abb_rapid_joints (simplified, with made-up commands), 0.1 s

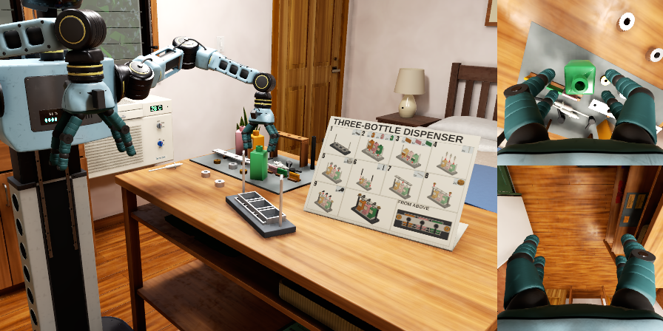R joints 115 21 -101 63 -68 99 132, 555 -125 308, 0 0 -100, 0 100 0, 112, tips 19 -66 131, 19 66 131, -19 66 131, -19 -66 131. L joints 57 121 -79 96 116 -72 -4, 243 602 124, 7 -16 -98, -91 -42 0, 69, tips 19 43 131, 19 -43 131, -19 -43 131, -19 43 131. Torso joints 716. Base. Camera 1345 -464 548, -70 65 -31, 68 74 1
T_ROB_R: MoveAbsJ [114.9,20.8,-100.9,63.3,-68.5,98.8,132.0], v10, fine, tool0;
T_ROB_R: g_MoveTo 111.7;
T_ROB_R: Set_thumb [18.6,-65.9,131.2];
T_ROB_R: Set_index [18.6,65.7,131.2];
T_ROB_R: Set_middle [-18.6,65.7,131.2];
T_ROB_R: Set_ring [-18.6,-65.7,131.2];
T_ROB_L: MoveAbsJ [57.3,120.8,-78.8,96.0,115.6,-71.8,-4.0], v10, fine, tool0;
T_ROB_L: g_MoveTo 69.3;
T_ROB_L: Set_thumb [18.5,42.7,131.1];
T_ROB_L: Set_index [18.6,-42.9,131.2];
T_ROB_L: Set_middle [-18.6,-43.0,131.3];
T_ROB_L: Set_ring [-18.6,42.7,131.0];
Set_torso [716.3];
Set_base [0.0,0.0,0.0];

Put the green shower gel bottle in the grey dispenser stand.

T_ROB_R: MoveAbsJ [114.9,20.8,-100.9,63.3,-68.5,98.8,132.1], v10, fine, tool0;
T_ROB_L: MoveAbsJ [56.9,118.9,-83.1,95.9,115.0,-66.6,-4.3], v200, fine, tool0;
T_ROB_L: g_MoveTo 69.5;
T_ROB_L: Set_thumb [18.5,42.4,131.1];
T_ROB_L: Set_index [18.6,-42.7,131.2];
T_ROB_L: Set_middle [-18.6,-43.3,131.3];
T_ROB_L: Set_ring [-18.6,42.5,131.0];
